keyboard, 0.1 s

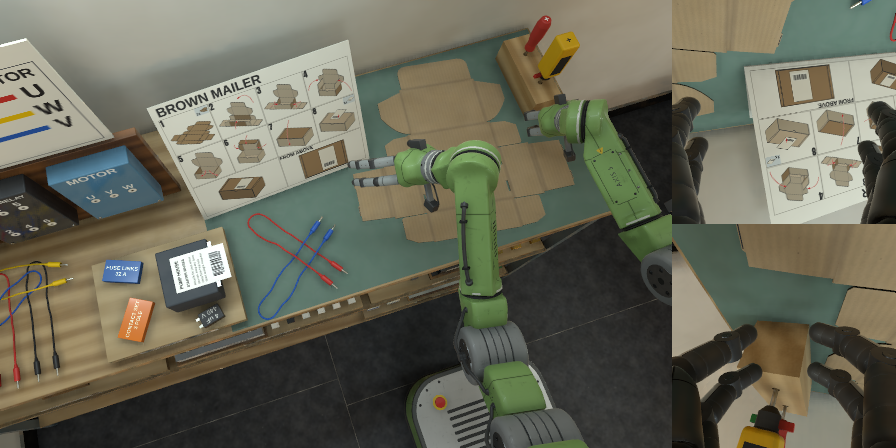R 497 1022 595, 12 84 53, -96 24 -17, 40, tips 18 -28 146, 18 28 146, -18 28 146, -18 -27 146. L 101 919 431, -48 77 42, -84 -28 -46, 126, tips 18 74 147, 18 -74 147, -18 -74 147, -18 74 147. Base. Camera 1092, 0 95 31, 100 0 0

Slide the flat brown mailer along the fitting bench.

L> d1
